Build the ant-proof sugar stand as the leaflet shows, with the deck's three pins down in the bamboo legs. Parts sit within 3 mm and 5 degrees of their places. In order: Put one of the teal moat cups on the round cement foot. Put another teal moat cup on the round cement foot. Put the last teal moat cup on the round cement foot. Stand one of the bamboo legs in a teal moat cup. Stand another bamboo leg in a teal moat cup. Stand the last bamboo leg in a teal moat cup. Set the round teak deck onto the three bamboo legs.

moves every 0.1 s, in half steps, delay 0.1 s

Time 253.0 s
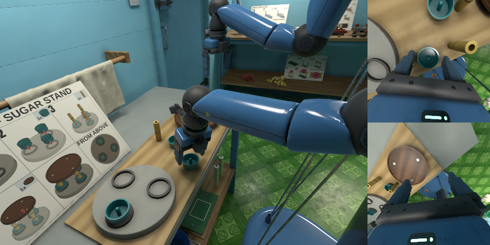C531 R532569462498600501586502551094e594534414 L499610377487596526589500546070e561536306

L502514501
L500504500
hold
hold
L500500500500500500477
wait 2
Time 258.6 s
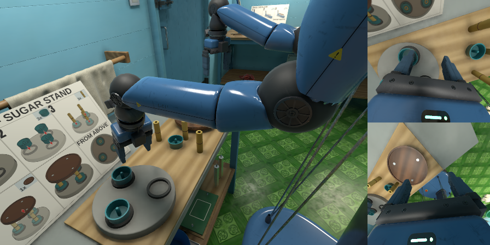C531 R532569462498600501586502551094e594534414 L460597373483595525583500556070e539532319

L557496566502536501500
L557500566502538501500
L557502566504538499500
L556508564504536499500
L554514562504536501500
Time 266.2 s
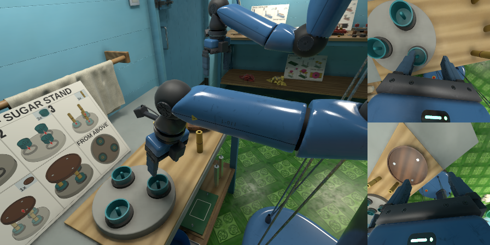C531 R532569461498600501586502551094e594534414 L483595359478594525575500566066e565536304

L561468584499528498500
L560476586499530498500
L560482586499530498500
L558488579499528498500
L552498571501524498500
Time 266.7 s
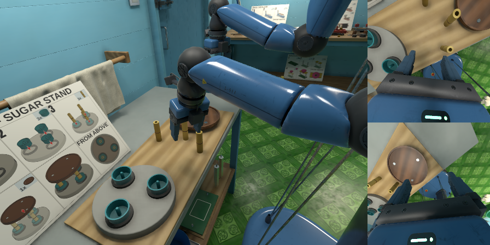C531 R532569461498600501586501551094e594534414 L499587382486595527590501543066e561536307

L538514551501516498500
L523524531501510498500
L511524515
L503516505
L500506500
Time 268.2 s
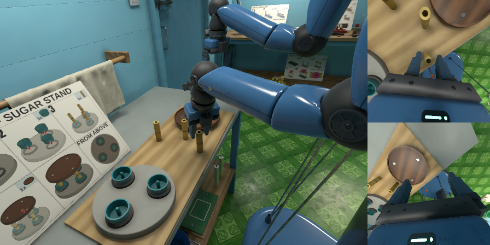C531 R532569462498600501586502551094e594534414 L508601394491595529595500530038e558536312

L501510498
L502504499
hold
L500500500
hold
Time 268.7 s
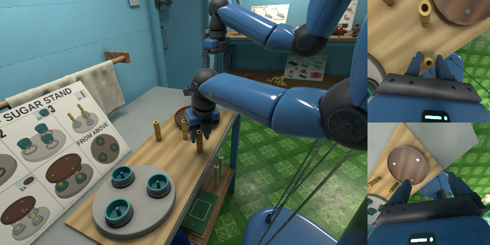C531 R532569462498600501586502551094e594534414 L508604394491595529595500530038e558536312

L500500500500500500476
hold
L500498500
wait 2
L500500500
L500498500
L500484500
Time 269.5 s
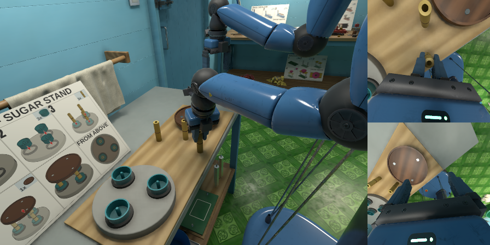C531 R532569462498600501586502551094e594534414 L508604394491595529595500530021e558536312

L499470498500500500490
L490460489500496500500
L479454476500492500500
L462458455500484500500
L446464438500478500500
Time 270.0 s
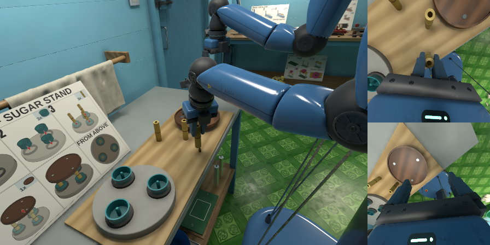C531 R532569462498600501586502551094e594534414 L505594390490595529594500534021e559536309

L437470430498474499500
L434476427498472501500
L433480425499472502500
L433480423500472500500
L433484423498472499500
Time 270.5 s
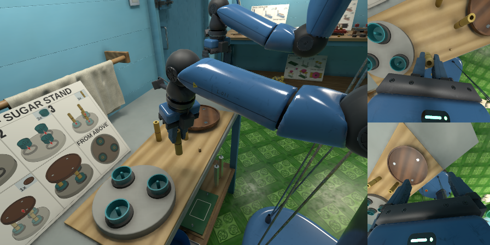C531 R532569461498600501586502551094e594534414 L489587372484595526584499555021e560536307

L431486424498470501500
L431488424498470501500
L433490423500472500500
L431494422500474500500
L431496422498474501500
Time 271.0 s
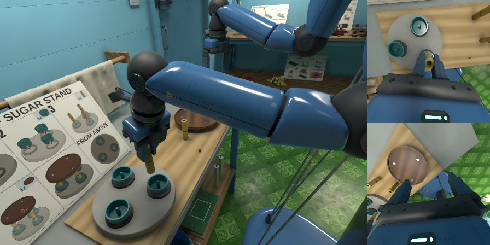C531 R532569462498600501586502551094e594534414 L471583351478595520566499575021e557536307

L438502428498476501500
L446508438499480502500
L458518454499484502500
L475528471498490499500
L487524486
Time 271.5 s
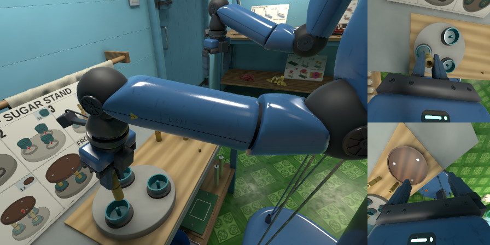C531 R532569461498600501586502551094e594534414 L455586332474595515548500588021e548535308

L497516495
hold
L502502501
hold
hold
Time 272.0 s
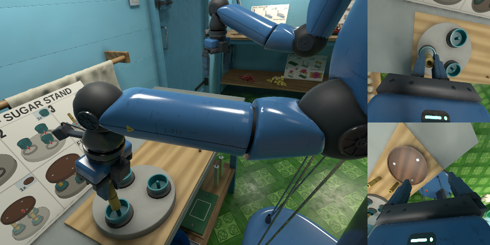C531 R532569461498600501586502551094e594534414 L454589331474595514548500588021e547535308

hold
L500502500
L499504502
L499506502
L500508500
L501510498
L502512499
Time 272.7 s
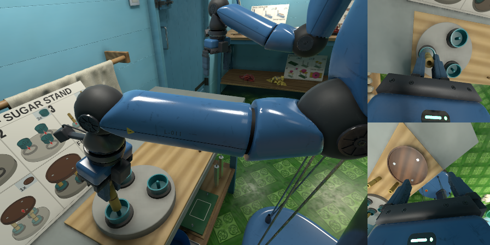C531 R532569462498600501586502551094e594534414 L453590331474595514548500588021e547535308

L502512501
L500510500
L500510500
L500510500
L500510500
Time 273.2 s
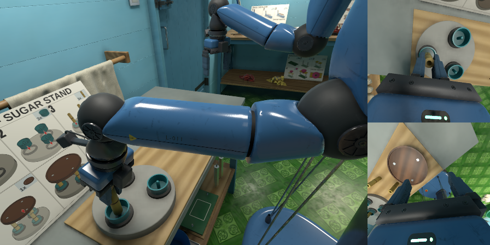C531 R532569462498600501586502551094e594534414 L454594331474595514548500588021e547535308

L500510500
L500510500
L500508500
hold
hold
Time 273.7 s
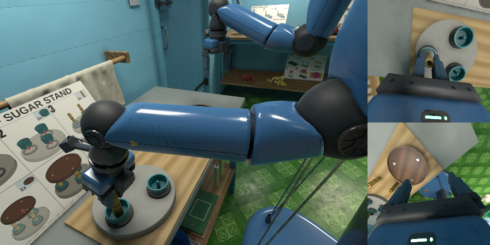C531 R532569462498600501586502551094e594534414 L453596331474595514548500588021e547535308

L500502500500500500517
hold
hold
hold
L500500500
hold
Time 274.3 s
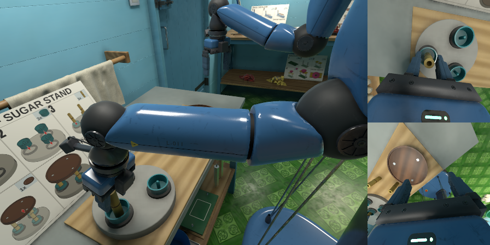C531 R532569462498600501586502551094e594534414 L453597331474596514548500588038e547535308

L502492501
L500478500
L501462502
L501448511500502500500
L505446530502508501500
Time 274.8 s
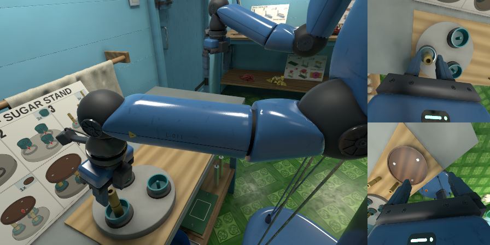C531 R532569461498600501586502551094e594534414 L454591331474595514548500588038e548535308

L510454558501514502500
L516466581501520502500
L519476596501524502500
L519484602501524502500
L521492603502524501500
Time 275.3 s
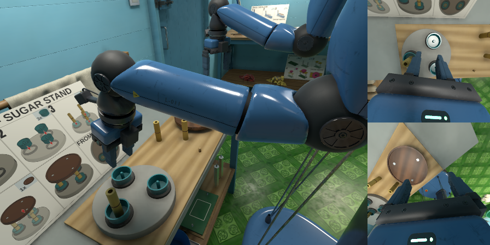C531 R532569462498600501586502551094e594534414 L458580355475595520564501577038e546535312

L521496603504524501500
L519498602504524501500
L521502603504522501500
L521506604503522503500
L521510603503522503500
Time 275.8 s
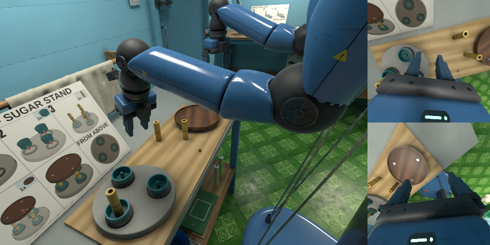C531 R532569461498600501586501551094e594534414 L463581383479594527579500561038e540532321

L521512603504520501500
L520514600504518501500
L517520593504516501500
L516526581504514501500
L512530559502510501500
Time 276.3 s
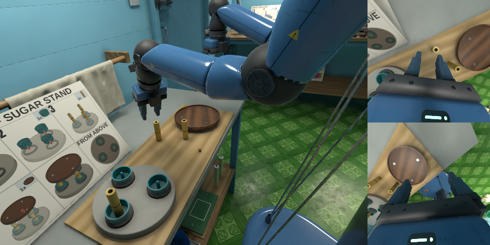C531 R532569462498600501586502551094e594534414 L468585408482593532588500548038e535528331

L507530535502506501500
L502524515
L499514502
hold
L501500498
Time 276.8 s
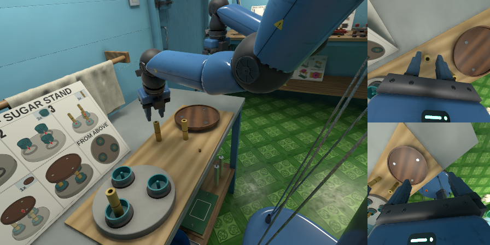C531 R532569461498600501586502551094e594534414 L469591415483593534590500544038e533525337

L500500500
hold
L500502500
L500510500
L500520500
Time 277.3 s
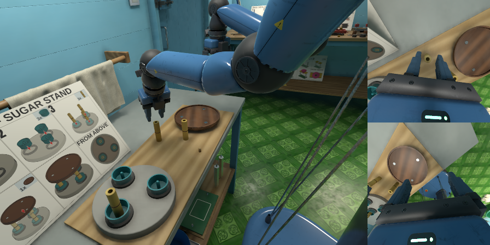C531 R532569462498600501586502551094e594534414 L469592415483593534590500544038e533525337

L501532498
L501540498
L500538500
L500530500
L500520500
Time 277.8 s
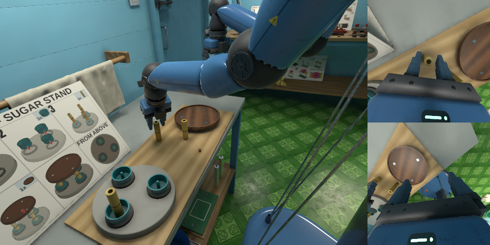C531 R532569462498600501586502551094e594534414 L469602415483593534590500544038e531523339

L500510500
hold
hold
L502500499500500500476
hold
L500500500
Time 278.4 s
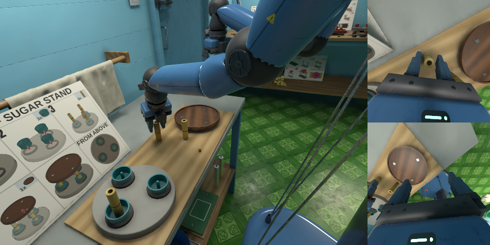C531 R532569462498600501586502551094e594534414 L469604415483593534590500544038e530523339

hold
hold
hold
L500498500
L500486500
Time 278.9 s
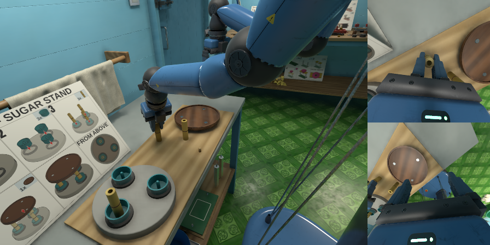C531 R532569462498600501586502551094e594534414 L469604415483593534590500544021e530523340

L501470498500500500490
L497460489500498500500
L491452479500496500500
L482452456500492500500
L472456431500486500500
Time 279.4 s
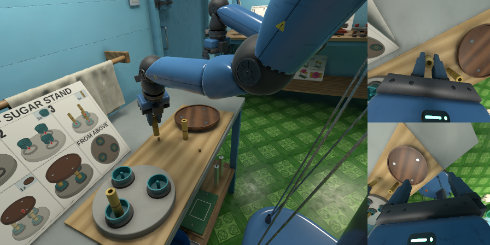C531 R532569462498600501586502551094e594534414 L467592410482592534588500548021e533527334

L468464415498484499500
L465470410498482499500
L464476408500480500500
L462480408500480500500
L462484406498480499500
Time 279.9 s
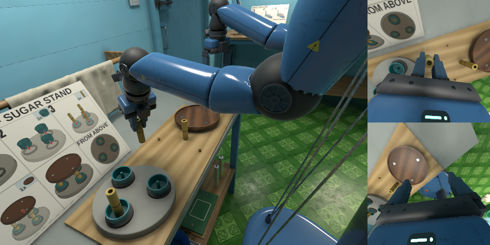C531 R532569461498600501586502551094e594534414 L458584385477592530578499562021e537531322

L462488406498480499500
L465496412499480502500
L471504422499482502500
L478516443500486500500
L486526465500492500500
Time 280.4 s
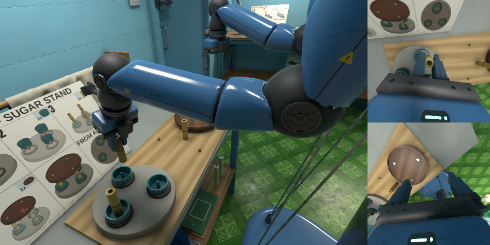C531 R532569461498600501586502551094e594534414 L450584364472592526567500574021e539533316

L494526484498496499500
L499520496
hold
L500502500
hold
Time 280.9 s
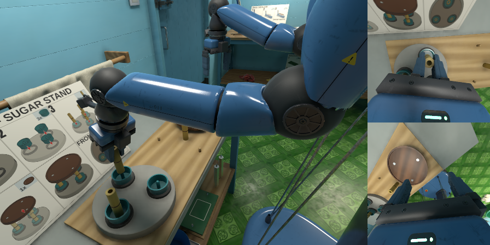C531 R532569462498600501586502551094e594534414 L448589361472593524565500576021e539533315

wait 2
L500500500
L500502500
L500506500
L500510500
L500510500
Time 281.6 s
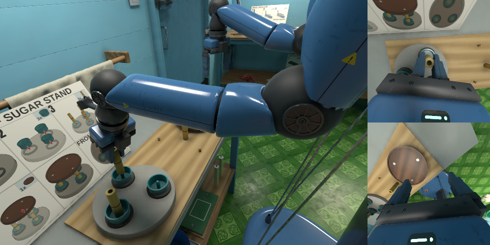C531 R532569462498600501586502551094e594534414 L448590360472593524565500576021e538533315

L501510498
L502510499
L502510501
L500510500
L500510500
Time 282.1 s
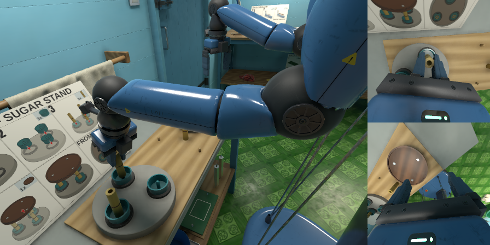C531 R532569462498600501586502551094e594534414 L448593360472593524565500576021e538533315

L500510500
L500510500
L500510500
L500510500
hold
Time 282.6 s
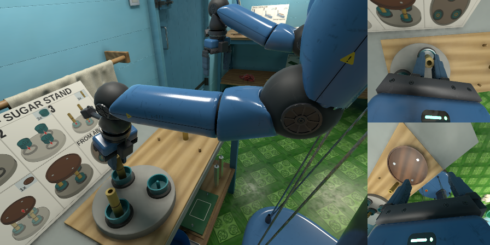C531 R532569462498600501586502551094e594534414 L448596360472593524565500576021e538532315

hold
L500502500500500500517
hold
hold
hold
L500498500
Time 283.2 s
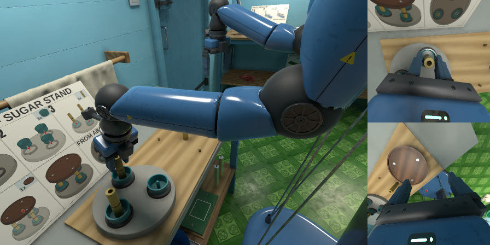C531 R532569462498600501586502551094e594534414 L448597360472593524565500576038e538532315

hold
L502496499
L502482501
L502466501
L505450505500502500500
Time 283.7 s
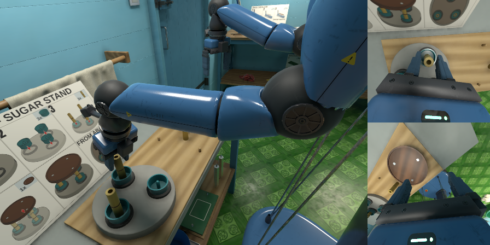C531 R532569462498600501586502551094e594534414 L448593360472593525565500576038e539533315

L514444516500504500500
L532450537500510500500
L550462556500516500500
L561474569498520499500
L567484575499524498500
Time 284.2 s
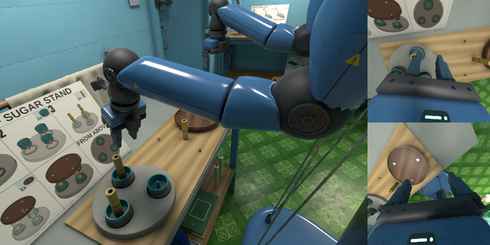C531 R532569461498600501586502551094e594534414 L457581370474593527572500569038e542533316

L569492578501524498500
L571498578501524498500
L571502578499524498500
L569506578498524499500
L569512578500524500500
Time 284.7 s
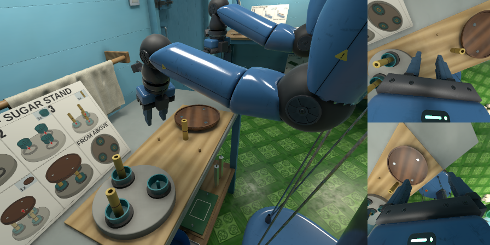C531 R532569461498600501586501551094e594534414 L476580392482594530586501551038e545533320

L567516575501522498500
L564520570501522498500
L558526564501520498500
L544532546501514498500
L527534530500508500500
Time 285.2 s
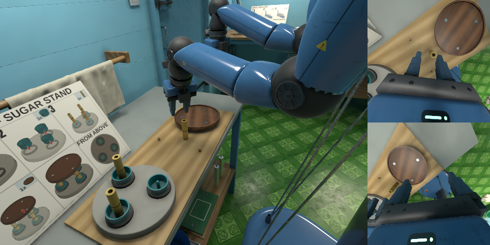C531 R532569462498600501586502551094e594534414 L493586412489594533595500532038e546532327

L511526513
L503516503
hold
L501502498
hold
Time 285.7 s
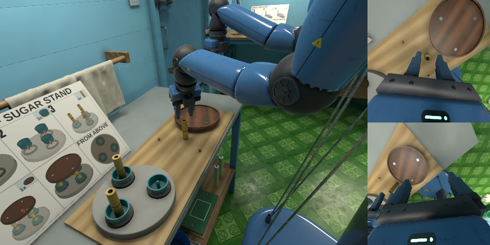C531 R532569461498600501586502551094e594534414 L496592415489594533595500530038e546532329

hold
L500506500
L500516500
L500530500
L500540500
L500540500
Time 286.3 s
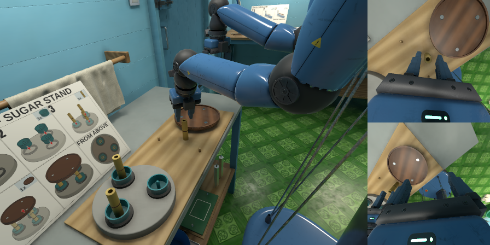C531 R532569462498600501586502551094e594534414 L496597414489594533595500530038e546531329

L500532500
L500522500
L498512499
hold
hold
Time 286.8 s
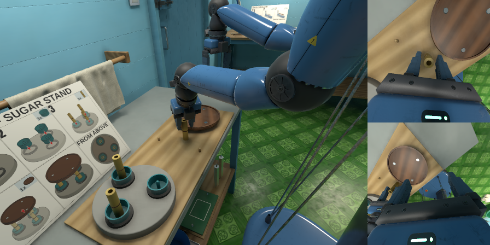C531 R532569462498600501586502551094e594534414 L495604414489594533595500530038e545531330

hold
L502500499500500500476
hold
hold
hold
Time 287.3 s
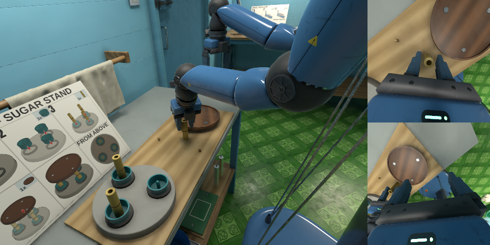C531 R532569462498600501586502551094e594534414 L496604414489594533595500530038e545531330

hold
hold
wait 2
L500490500500500500490
L500476500
L498464493500502500500
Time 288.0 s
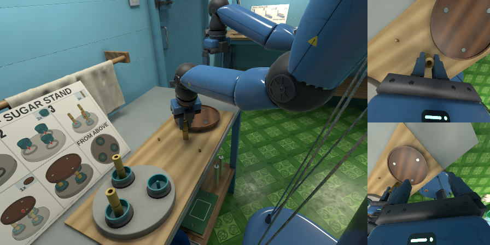C531 R532569462498600501586502551094e594534414 L496603414489594533595500530022e545531330

L496456484500504500500
L491456465500506500500
L481458439500510500500
L475464421500512500500
L475470413500512500500
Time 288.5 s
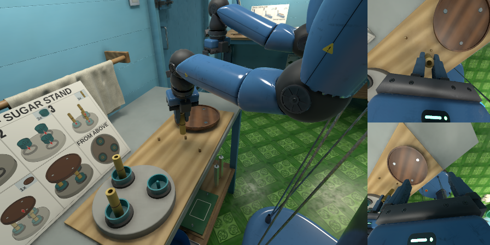C531 R532569462498600500586502551094e594534414 L493591406491594534597500525021e548533323

L474476411498510499500
L472478410498508499500
L472482410500508500500
L472486408500506500500
L471490406498504499500
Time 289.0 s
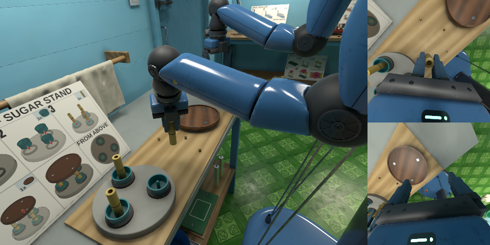C531 R532569462498600501586502551094e594534414 L486584382494594535599500516021e553536312

L471494406498504499500
L472498410
L475504421
L481514439
L486526457
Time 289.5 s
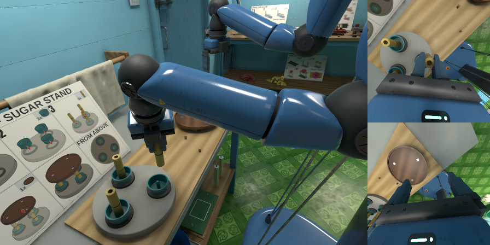C531 R532569461498600501586502551094e594534414 L479583357495594535599500513021e555536307

L492528475
L496522491
L501512498
L500504500
hold
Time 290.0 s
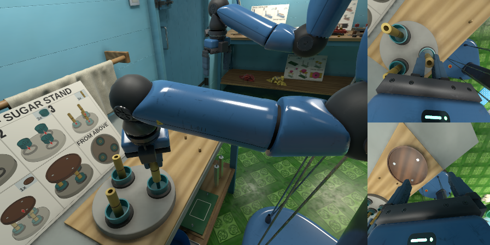C531 R532569462498600501586502551094e594534414 L477589351495594534599500513021e556536307

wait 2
L500500500
L500502500
L500506500
L500508500
L501510498
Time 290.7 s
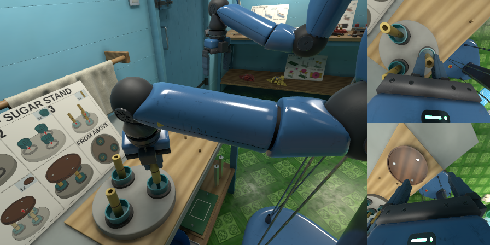C531 R532569462498600501586502551094e594534414 L477590351495594534599500513021e556536307

L501510498
L502512501
L500512500
L500510500
L500510500
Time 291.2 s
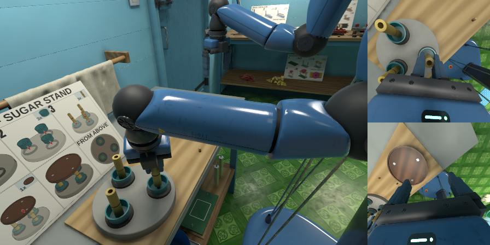C531 R532569462498600501586502551094e594534414 L477593350495594534599500513021e556536307

L500510500
L500510500
L500510500
L500510500
L500506500
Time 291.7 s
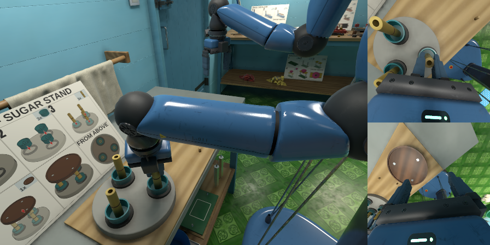C531 R532569462498600501586502551094e594534414 L477596351495594534599500513021e556536307

hold
hold
R500500500500500500460 L500502500500500500513
R500500500500500500460
R500500500500500500460
hold
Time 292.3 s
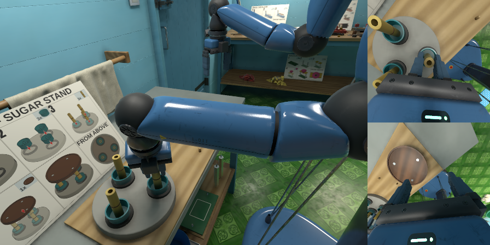C531 R532569462498600501586502551089e594534414 L477597351495594534599500513034e555536307

R500498500500500500460
R500498500500500500460
R500500500500500500470
hold
hold
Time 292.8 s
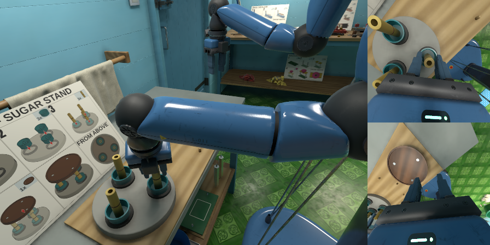C531 R532569462498600501586502551034e594534414 L477597351495594534599500513034e556536307

hold
R500500500 L500494500
R498506501500502500500 L500482500
R495510505498510499500 L500472500
R495512505496522501500 L502466501
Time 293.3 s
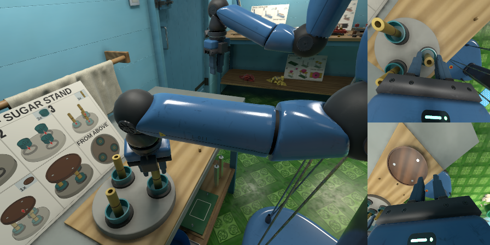C531 R531571462498600500588502548024e593534415 L477593351495594534599500513034e556536307

R495514505495530503500 L503464503500504500500
R495514505496534501500 L506466510499512504500
R495514505494536500500 L510470519498518506500
R494514507494536500500 L513480528498524506500
R494514507496534501500 L514486533500526508500
